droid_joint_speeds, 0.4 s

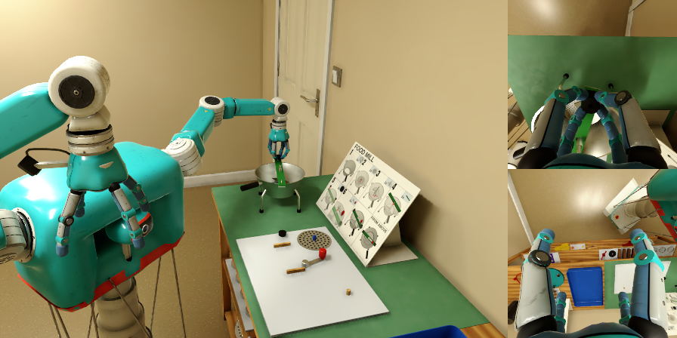R joints 137 62 -89 75 -50 116 138, 411 -236 497, 0 0 -100, 0 100 0, 126, tips 0 -73 123, 72 0 123, 0 72 123, -72 0 123. L joints 100 137 -115 67 -75 85 40, 71 807 166, 0 0 -100, -8 100 0, 20, tips 0 14 122, 17 0 122, 0 -20 122, -16 0 123. Torso joints 363. Base. Camera 892 -527 830, -53 74 -42, 82 58 0

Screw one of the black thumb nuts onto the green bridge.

[0.00, 0.00, 0.00, 0.00, 0.00, 0.00, 0.00, 0.00, 0.000, 0.000, 0.000, 0.000, 0.000, 0.000, 0.000, 0.000, 0.000, 0.000, 0.000, 0.000, 0.08, 0.00, -0.01, 0.00, -0.07, 0.06, -2.13, 0.96, 0.000, 0.000, 0.000, 0.000, 0.000, 0.000, 0.000, 0.000, 0.002, 0.000, 0.000, 0.000, -0.001, 0.000, 0.000, 0.000]
